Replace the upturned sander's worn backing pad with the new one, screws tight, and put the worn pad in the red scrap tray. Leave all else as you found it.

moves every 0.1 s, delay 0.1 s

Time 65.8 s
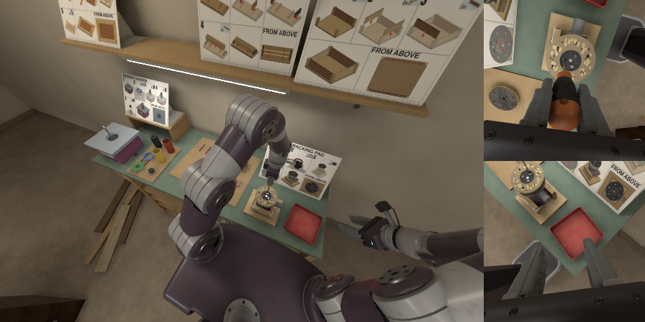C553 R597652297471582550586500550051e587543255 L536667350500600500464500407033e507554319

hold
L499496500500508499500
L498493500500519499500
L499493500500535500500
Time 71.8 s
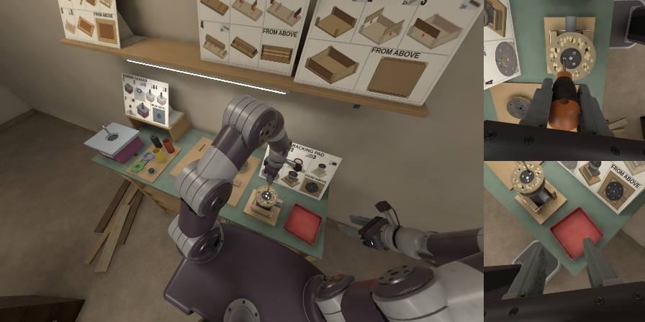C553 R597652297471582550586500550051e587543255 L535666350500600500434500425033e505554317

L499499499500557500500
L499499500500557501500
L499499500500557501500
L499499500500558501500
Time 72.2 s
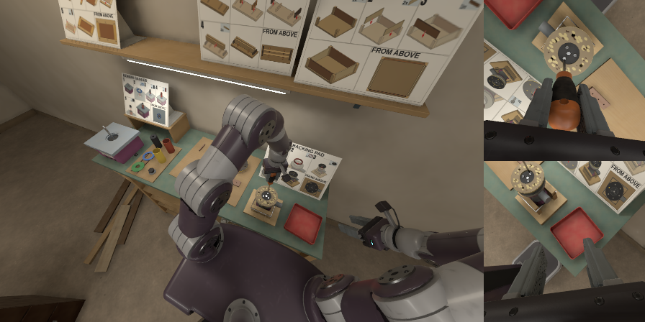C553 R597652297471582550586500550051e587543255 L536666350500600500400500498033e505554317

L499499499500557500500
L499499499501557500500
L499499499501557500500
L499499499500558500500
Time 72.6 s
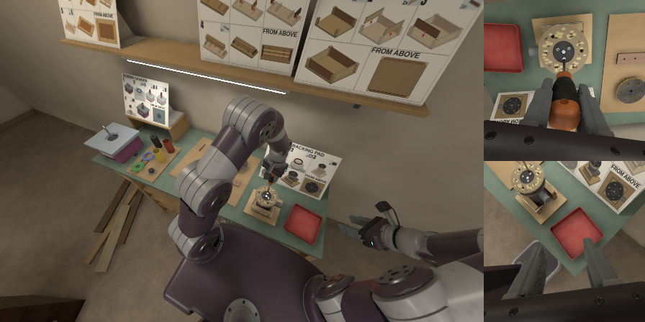C553 R597652297471582550586500550051e587543255 L536666350500600500431500573033e505554317

L499499499500558501500
L499499500501557501500
L499499499501557500500
L499498499500557500500
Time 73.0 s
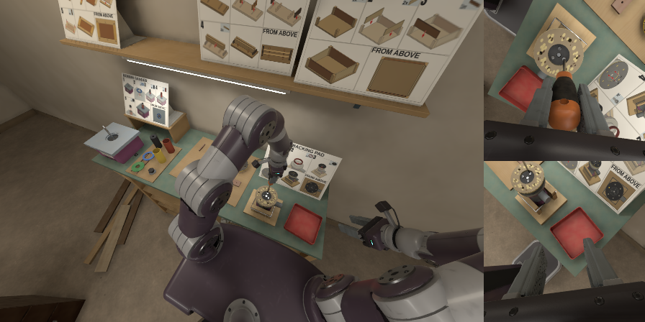C553 R597652297471582550586500550051e587543255 L536666350500600500508500600033e505554317

L499498499500557500500
L499499499501557500500
L498500499501558500500
L498499499501557500500
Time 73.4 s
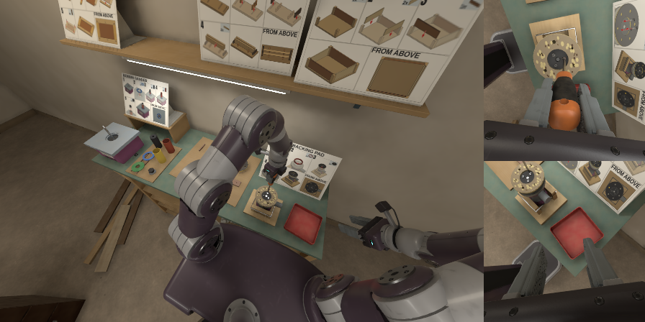C553 R597652297471582550586500550051e587543255 L536666350500600500579500561033e505554317

L499499499500557500500
L499499499500557500500
L498499499501555500500
L498502499501543500500
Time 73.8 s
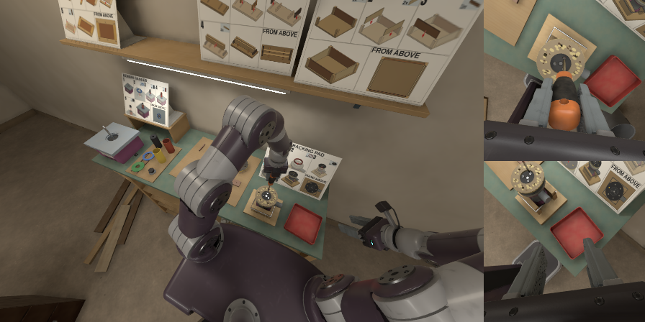C553 R597652297471582550586500550051e587543255 L536666350500600500599500483033e505554317

L499505499500524500500
L499505499500491500500
L499501500500462500500
L499500500500447499500
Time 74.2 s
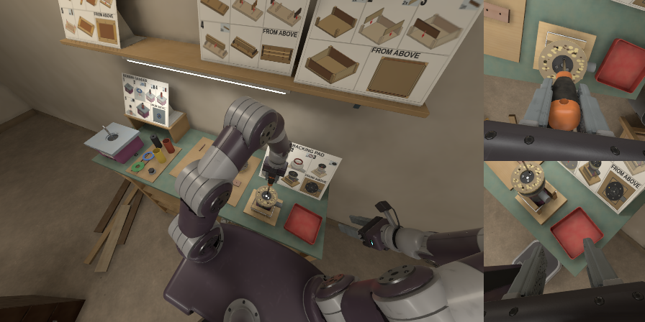C553 R597652297471582550586500550051e587543255 L536667350500600500595500470033e506555318

L499500500500444499500
L499500500500444499500
L499500500500444499500
L499500500500444499500
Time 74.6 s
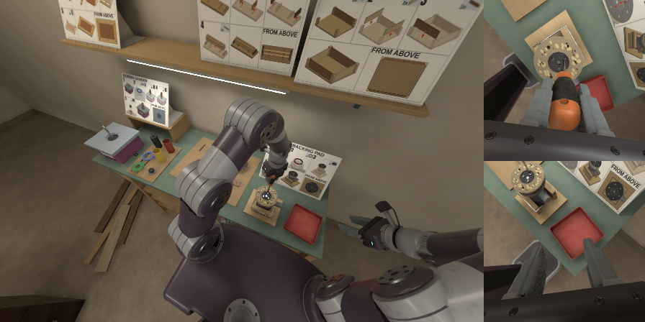C553 R597652297471582550586500550051e587543255 L536667350500600500588500548033e506555318

L499500500500444500500
L499500500500444500500
L498500500500444499500
L498500500500444499500
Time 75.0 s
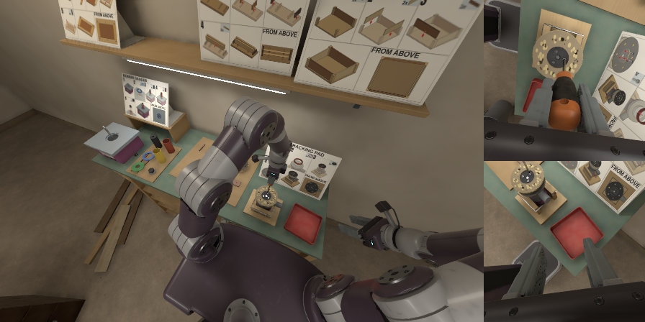C553 R597652297471582550586500550051e587543255 L536667350500600500526500597033e506555318

L498500500500444499500
L498500499500444499500
L498500499500444499500
L499500500500444500500
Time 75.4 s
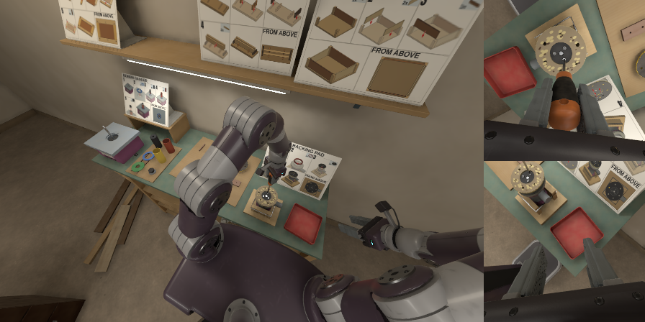C553 R597652297471582550586500550051e587543255 L536667350500600500447500585033e505555318

L499500500499444500500
L498500499500444499500
L498500499500444499500
L498500499500444499500
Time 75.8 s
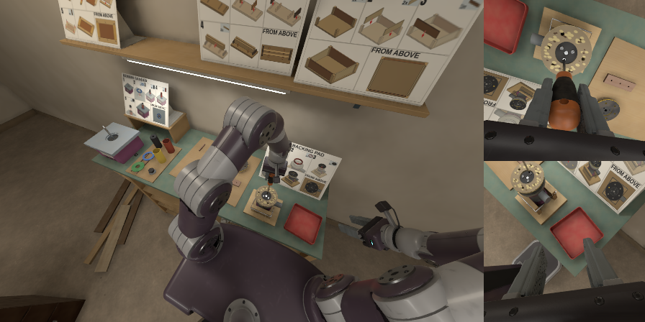C553 R597652297471582550586500550051e587543255 L535667350500600500402500520033e505555318

L499500499500444499500
L499500499500444499500
L499500499500445499500
L499500500500444499500
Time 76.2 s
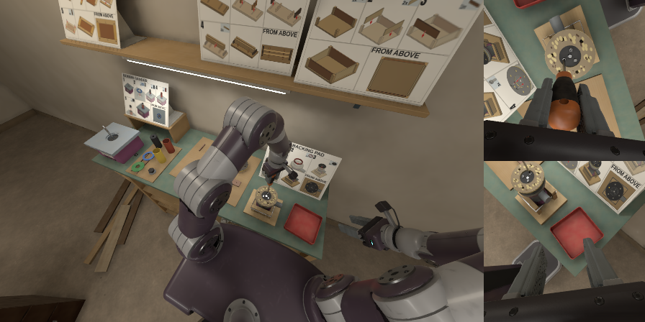C553 R597652297471582550586500550051e587543255 L536667350500600500418500443033e505555317

L499500500500448499500
L499500500500466499500
hold
hold
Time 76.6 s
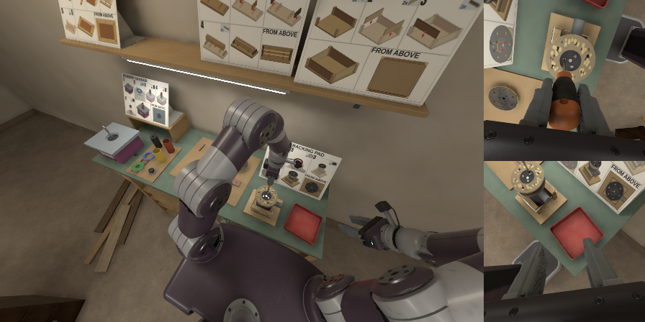C553 R597652297471582550586500550051e587543255 L536667350500600500465500406033e505555318

hold
L499496499500508500500
L499493499500519500500
L498494500501535500500
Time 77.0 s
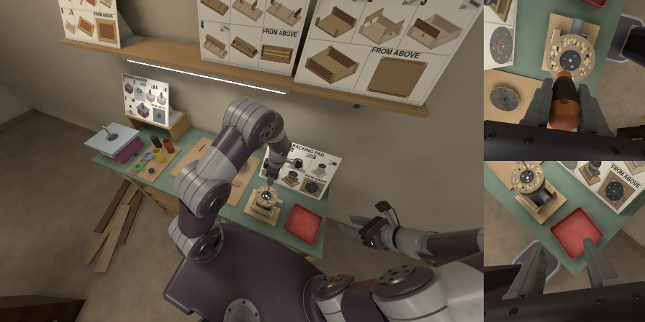C553 R597652297471582550586500550051e587543255 L536666350500600500458500409033e505555317

L498497500501549500500
L498499499500556500500
L499499499500557501500
L499499500500557501500
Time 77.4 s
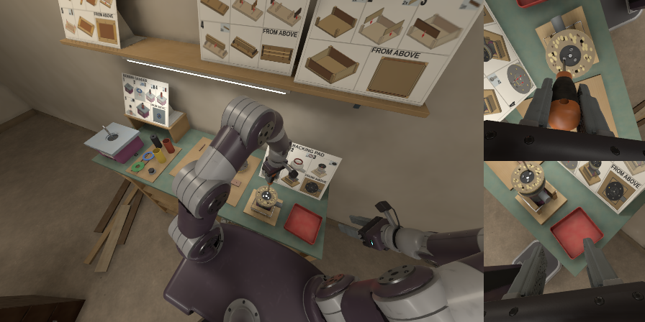C553 R597652297471582550586500550051e587543255 L535665350500600500409500458033e505554317

L499499500500558500500
L499499499500557500500
L499499499501557500500
L499499499501557501500
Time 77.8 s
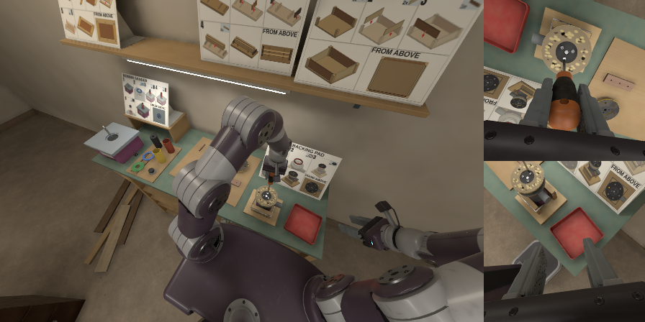C553 R597652297471582550586500550051e587543255 L536665350500600500408500539033e504555317

L499499499500557501500
L499499500500557501500
L499499500500558500500
L499499499501558500500
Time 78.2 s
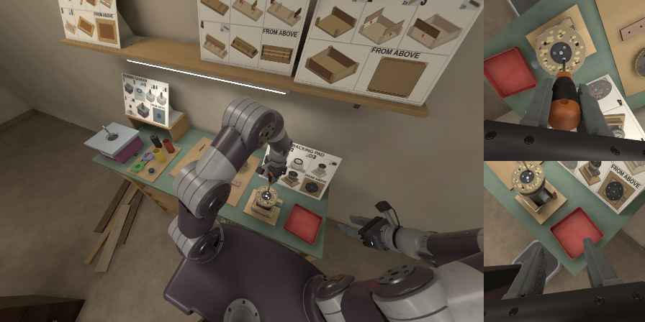C553 R597652297471582550586500550051e587543255 L536665350500600500466500594033e505555317

L498499499501557500500
L498499498501557500500
L499498499500558500500
Re499500500 L499498499500558500500e502498502
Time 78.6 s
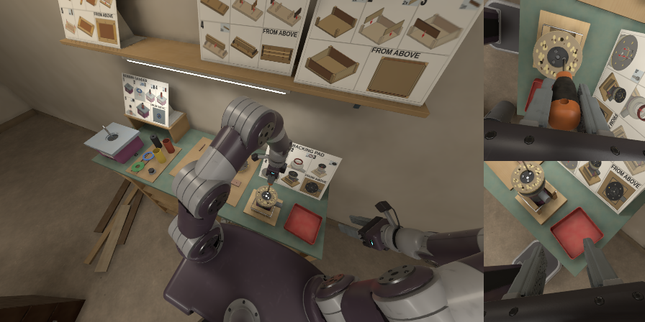C553 R597652297471582550586500550051e587543255 L536666350500600500548500588033e505555317

L499499500501557500500
L499500499501557500500
L499499499501557500500
L498498499501557500500
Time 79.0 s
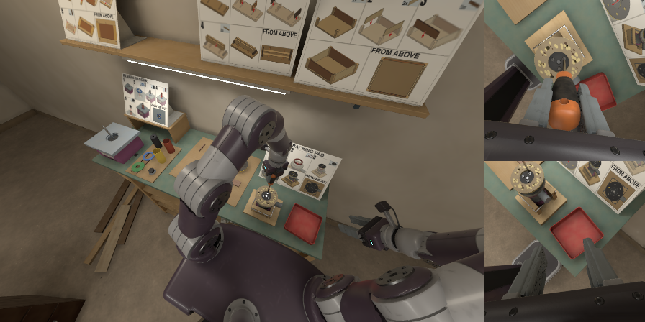C553 R597653297471582550586500550051e587543255 L536666350500600500597500524033e505554317

L498499499500555501500
L499503499500542501500
L499506499500524500500
L499505499500491499500
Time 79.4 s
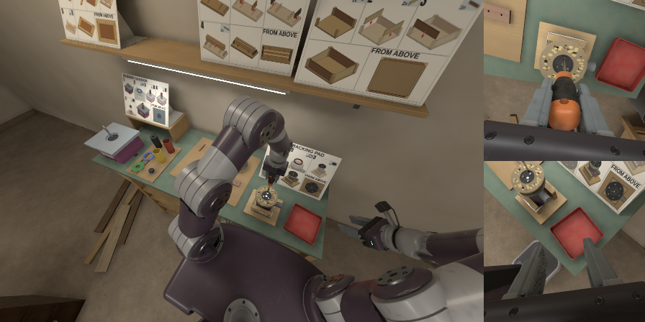C553 R597653297471582550586500550051e587543255 L536667350500600500590500457033e506555317

L498501499500462499500
L498500499500447499500
L499500500500444499500
L499500500499444500500
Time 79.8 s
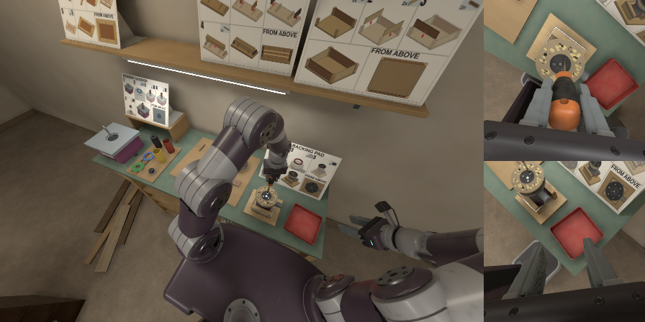C553 R597653297471582550586500550051e587543255 L536667350501600500600499509033e506555318

L499500500499444500500
L499500500500444500500
L499500499500444500500
L498500499500444499500
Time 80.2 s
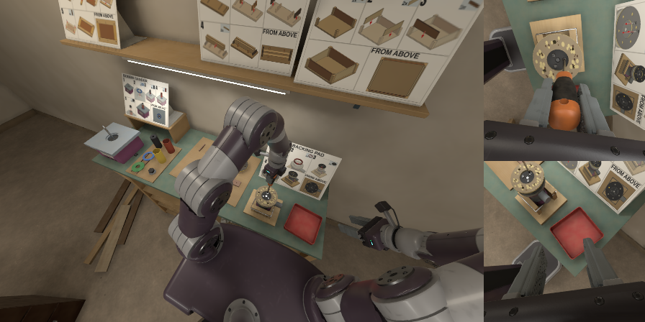C553 R597653297471582550586500550051e587543255 L536667350500600500562500579033e506556318

L498500500500445499500
L498500500500444499500
L499500500500444499500
L499500500500444499500
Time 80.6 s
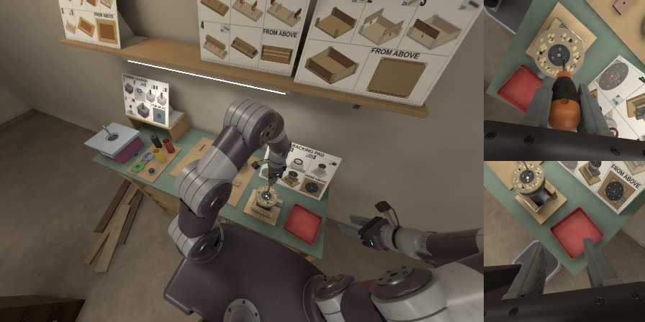C553 R597653297471582550586500550051e587543255 L536667350500600500485500599033e506555318

L499500500500444499500
L498500499500444499500
L498500499500444499500
L499500500500444499500
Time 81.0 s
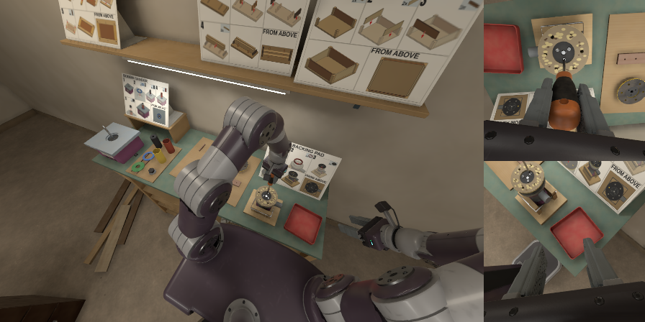C553 R597653297471582550586500550051e587543255 L536667350500600500418500557033e505555318

L499500500499444499500
L499500499500444499500
L499500499500444499500
L499500499500444499500
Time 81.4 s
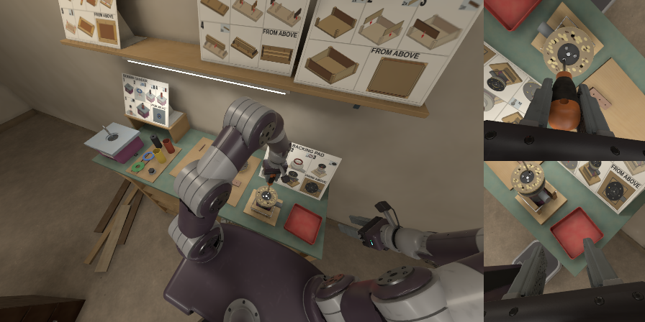C553 R597653297471582550586500550051e587543255 L536667350500600500402500480033e505555318

L499500499500444499500
L499500499500444499500
L499500500500449499500
L499500500500467499500
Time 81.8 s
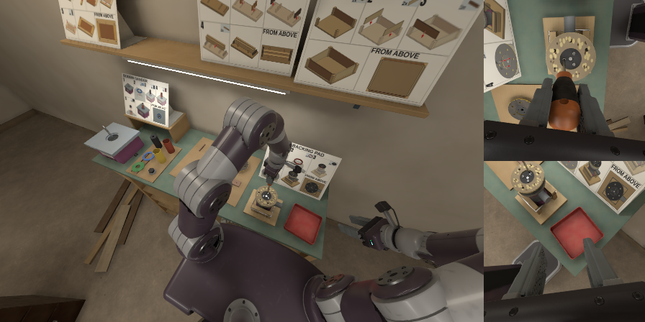C553 R597653297471582550586500550051e587543255 L536667350500600500447500415033e505555317

L499500500500487500500
hold
hold
L498496499500509499500
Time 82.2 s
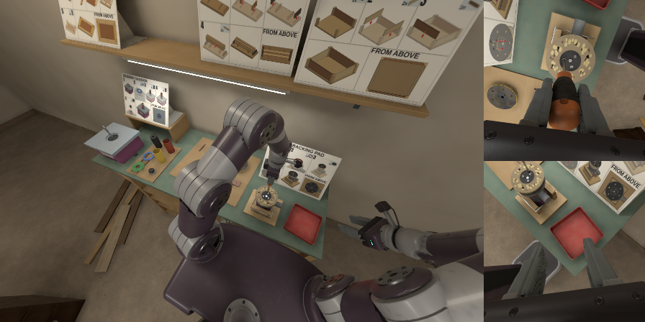C553 R597653297471582550586500550051e587543255 L536667350500600500465500406033e505556318

L498493499500519499500
L499493500501535500500
L499497499501549501500
L499499499500556501500
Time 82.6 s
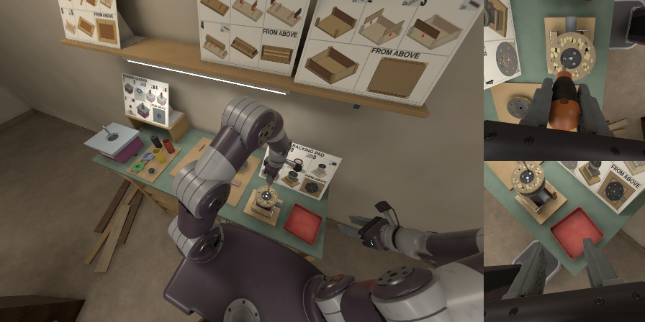C553 R597653297471582550586500550051e587543255 L536665350500600500434501425033e505554317

L498499500500557501500
L498499500500557500500
L499499499500557500500
L499499499500558500500
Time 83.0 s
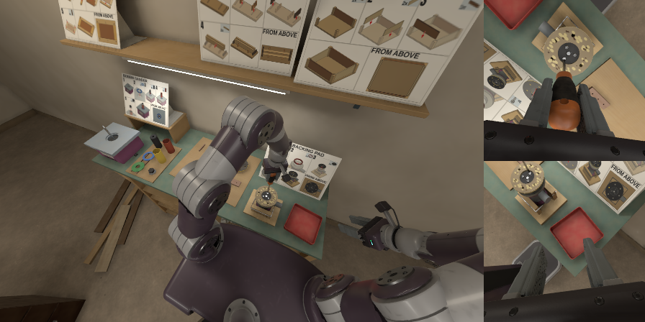C553 R597653297471582550586500550051e587543255 L535666350500600500400500498033e504555317

L499499499501558501500
L499499500501557501500
L499499500500557500500
L499499500500557500500
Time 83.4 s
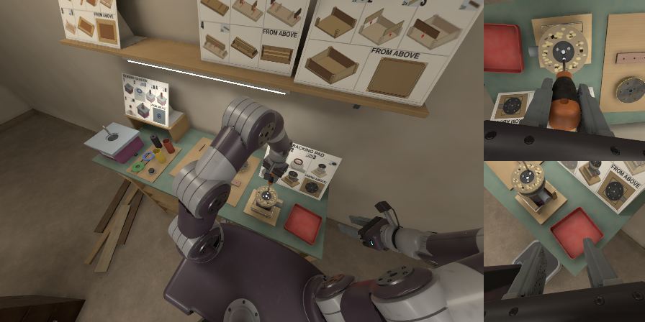C553 R597653297471582550586500550051e587543255 L536666350500600500431500573033e505555317

L499499499501557500500
L499499499501557500500
L499499499500557501500
L499499499500558501500
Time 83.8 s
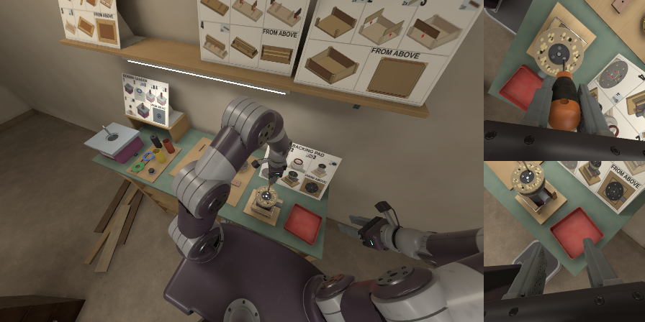C553 R597653297471582550586500550051e587543255 L536666350500600500507500600033e505555317

L499499499501558500500
L498499499501557500500
L498499499501557500500
L499499499500557500500
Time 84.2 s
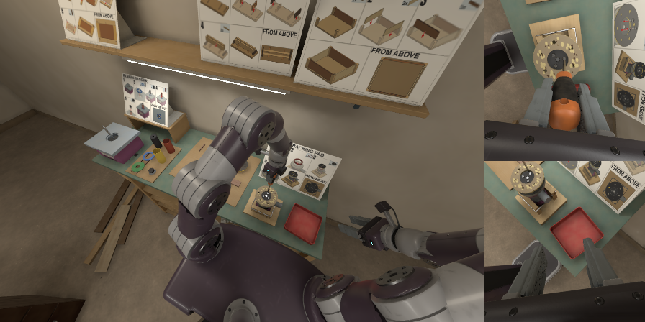C553 R597653297471582550586500550051e587543255 L536666350500600500579500561033e505555317

L499499499500558500500
L499499499501558500500
L498499499501555500500
L498502499500542500500
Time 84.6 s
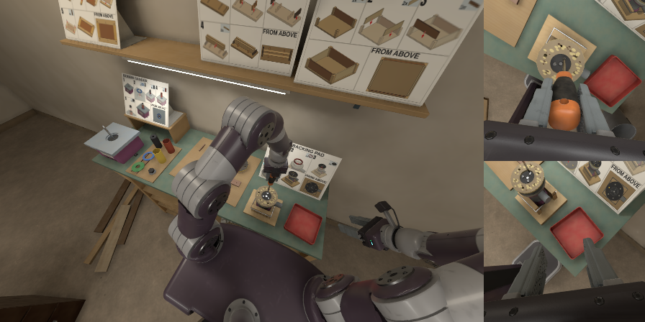C553 R597653297471582550586500550051e587543255 L536666350500600500598500482033e505555316

L499505499500523500500
L499504500500491500500
L499501500500462500500
L499500500500447499500
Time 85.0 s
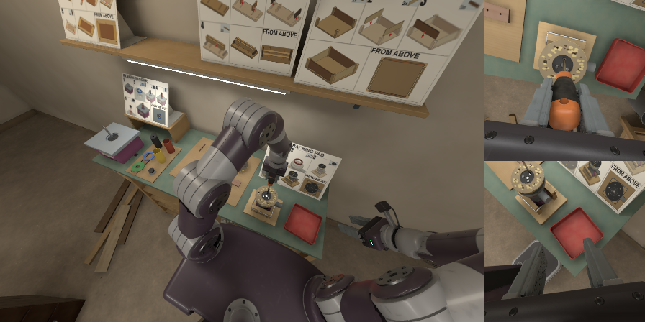C553 R597653297471582550586500550051e587543255 L536667350500600500595500469033e505556317

L499500499500444499500
L499500499500445499500
L499500500500444500500
L499500500500444500500
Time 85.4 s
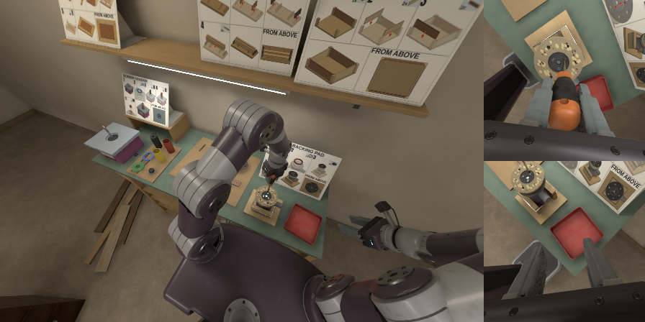C553 R597653297471582550586500550051e587543255 L536667350500600500588500547033e505556317

L498500500500444499500
L498500500500445499500
L498500500500444499500
L499500500500444500500
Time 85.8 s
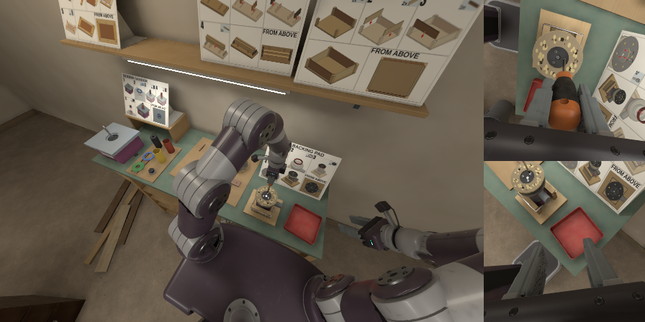C553 R597653297471582550586500550051e587543255 L536667350500600500526500597033e505556317

Re499500500 L499500499500444500500e502498502
L498500499500444499500
L498500500500444499500
L498500500499444499500
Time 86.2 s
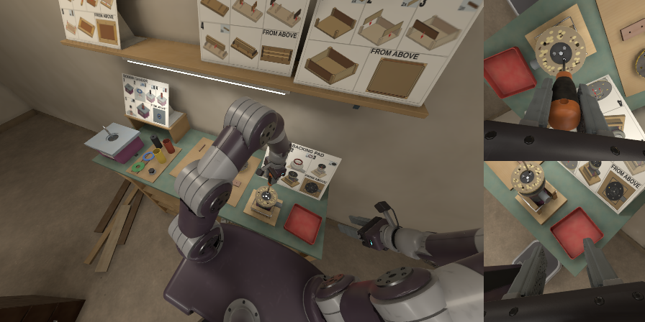C553 R597653297471582550586500550051e587544255 L536668350500600500448500585033e506556318

L499500499500444499500
L499500499500444499500
L499500499500444499500
L498500500500444499500
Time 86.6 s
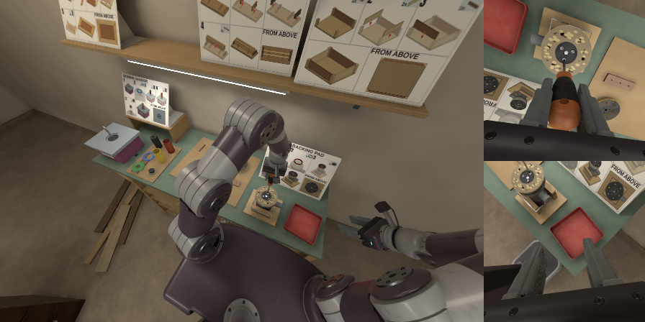C553 R597653297471582550586500550051e587544255 L536667350500600500402500520033e506556318

L499500499500445499500
L499500499500445499500
L499500499500444499500
L499500500500444499500
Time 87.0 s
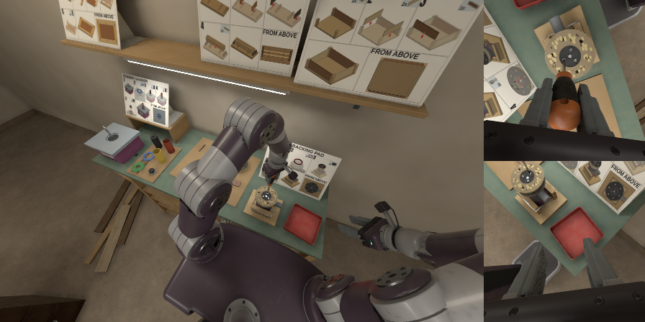C553 R597653297471582550586500550051e587544255 L536667350500600500418500443033e506556318

L499500500500448499500
L499500500500467499500
L499500500500487499500
hold
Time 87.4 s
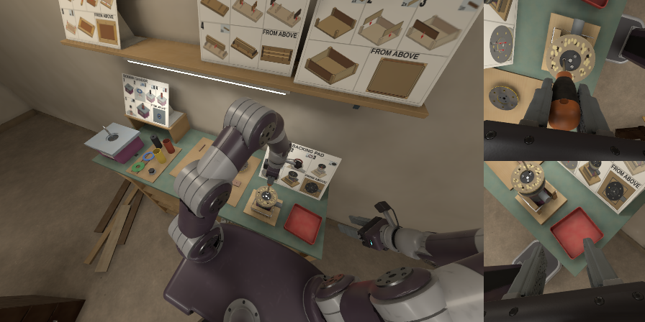C553 R597653297471582550586500550051e587544255 L536667350500600500464500407033e506556318

L499500499
L499499499501502500500
L499496499501509500500
L499493500500519500500
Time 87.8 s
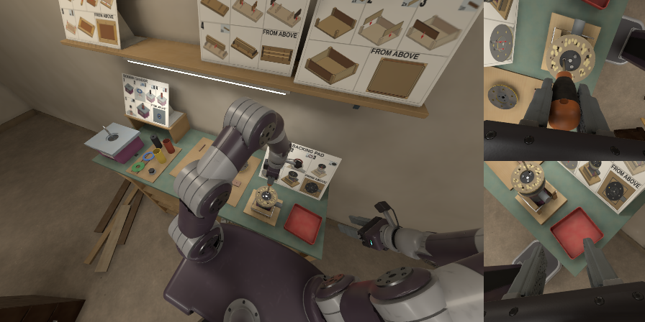C553 R597653297471582550586500550051e587544255 L536667350500600500464500407033e505556317

L498494500500535500500
L498497499500549500500
L498499499500556500500
L499499500500557501500
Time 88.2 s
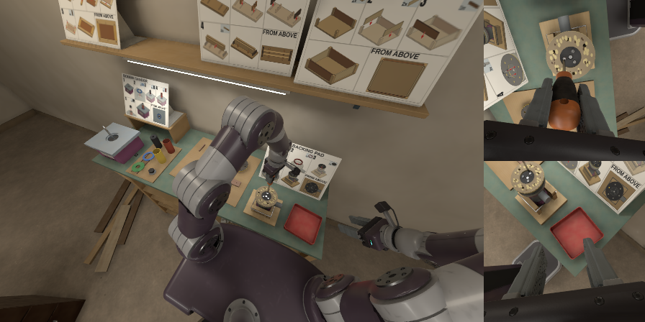C553 R597653297471582550586500550051e587543255 L536666350500600500420500440033e505555317

L499499500501557501500
L499499499501557500500
L498499499500557500500
L498499499500557501500
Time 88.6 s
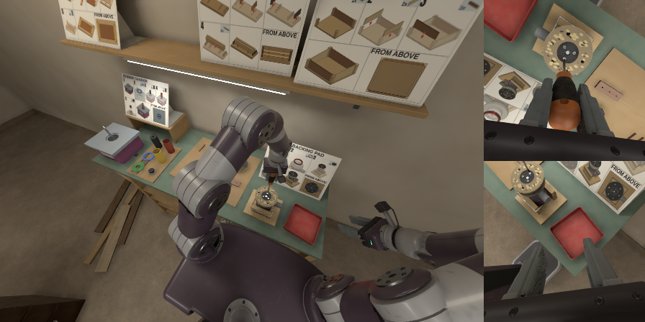C553 R597653297471582550586500550051e587544255 L535666350500600500402500519033e505555317

L499499500500557501500
L499499500500557500500
L499499500500558500500
L499499499501557500500
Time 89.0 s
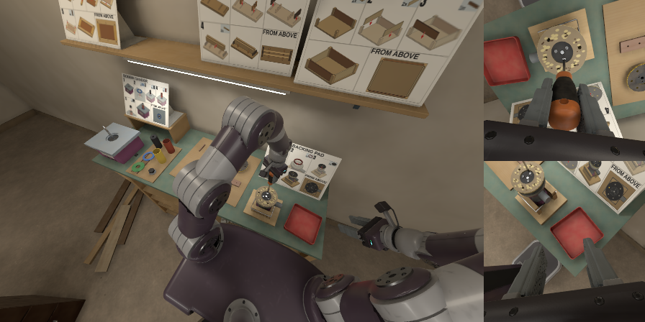C553 R597653297471582550586500550051e587544255 L536666350500600500448500585033e505555317

L499499499501557500500
L499499499501557500500
L499499499501557501500
L499499499501557501500
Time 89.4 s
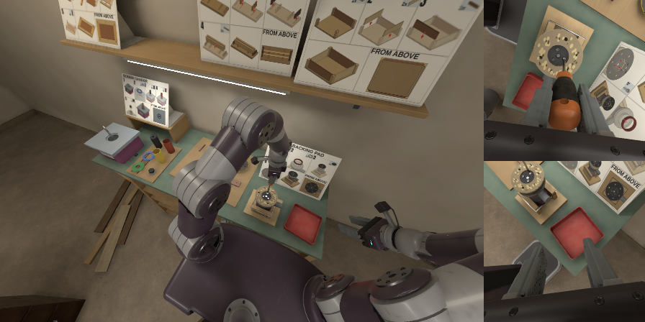C553 R597653297471582550586500550051e587544255 L536666350500600500528500596033e505555317

L499499499500557500500
L499499499500558500500
L499498499500557500500
L499498499501557500500
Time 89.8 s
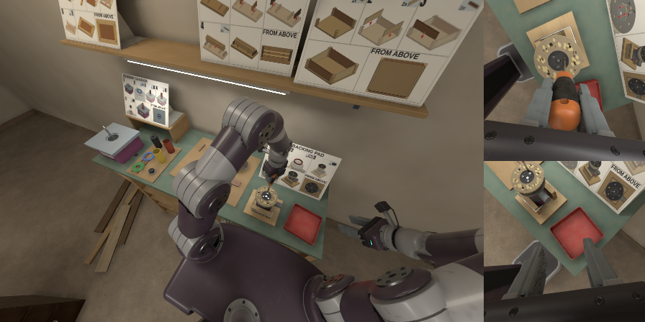C553 R597653297471582550586500550051e587544255 L536666350500600500590500543033e505555317

L499499499501557500500
L498500499500555500500
L498503499500543500500
L499505500500524500500
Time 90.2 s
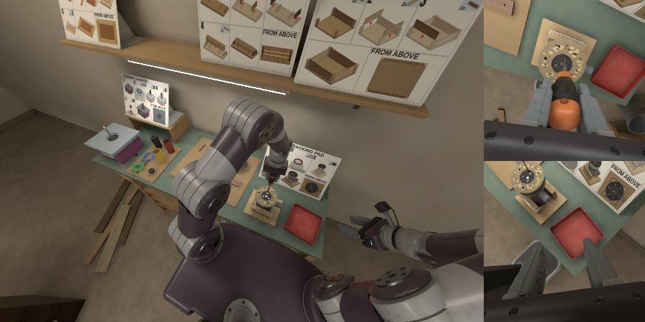C553 R597653297471582550586500550051e587544255 L536666350500600500594500466033e505555317

L499504499500490500500
L499501499500461499500
L498500499500446499500
L499500500500442499500
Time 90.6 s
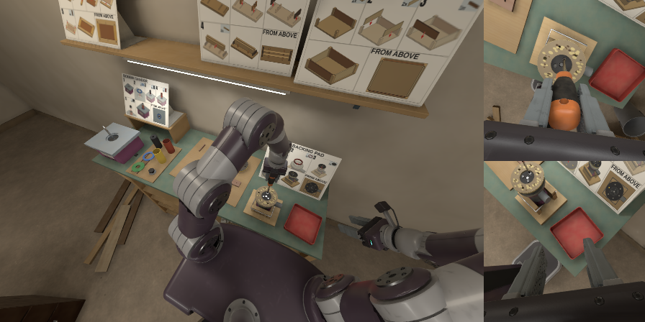C553 R597653297471582550586500550051e587544255 L536667350500600500599500489033e505556317

L499500500500442500500
L499500500500443500500
L499500500500443499500
L498500500500442499500
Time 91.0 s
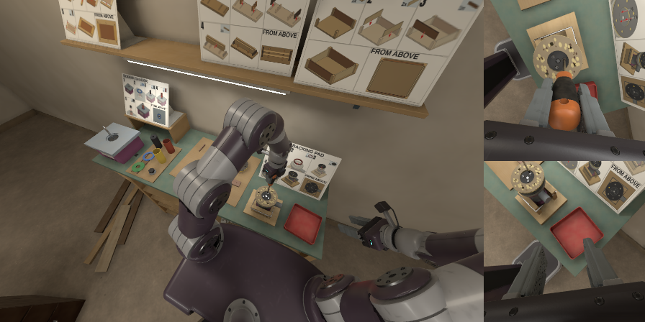C553 R597653297471582550586500550051e587544255 L536667350500600500575500567033e505556318

L498500500500442499500
L498500500500443499500
L499500500500444500500
L499500500500443500500
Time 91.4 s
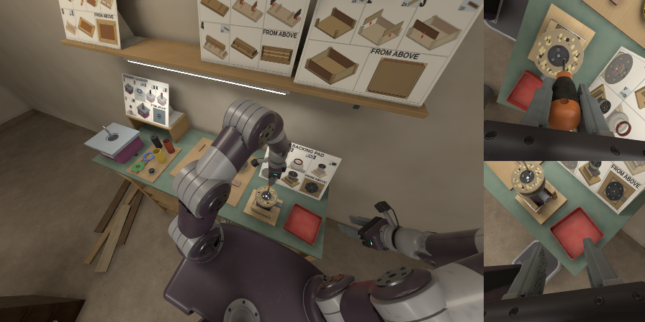C553 R597653297471582550586500550051e587544255 L536667350500600500501500600033e505556318

L499500499500442499500
L498500499500442499500
L498500499500443499500
L498500500500443499500
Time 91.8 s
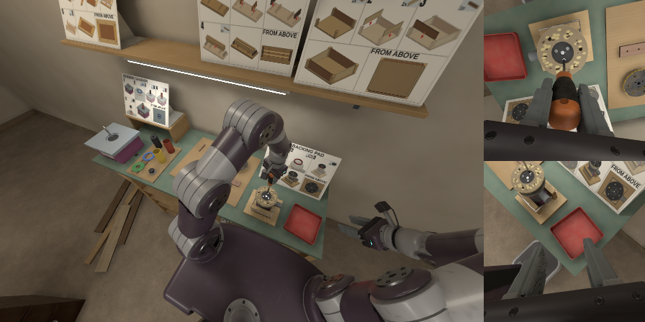C553 R597653297471582550586500550051e587544255 L536667350500600500426500568033e505556317

L499500500500442499500
L499500500500443499500
L499500499500443499500
L499500499500443499500
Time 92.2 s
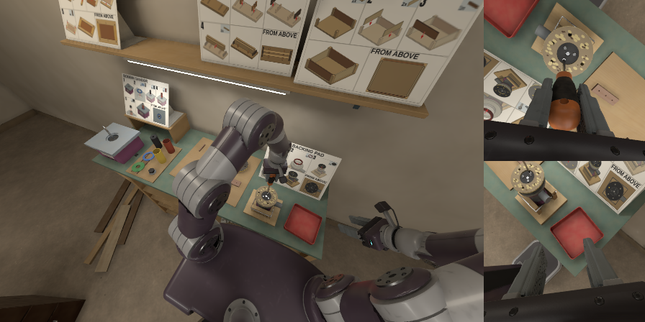C553 R597653297471582550586500550051e587544255 L536667350500600500400500491033e505556317

L499500499500443499500
L499500499500443499500
L499500499500443499500
L499500500500443499500
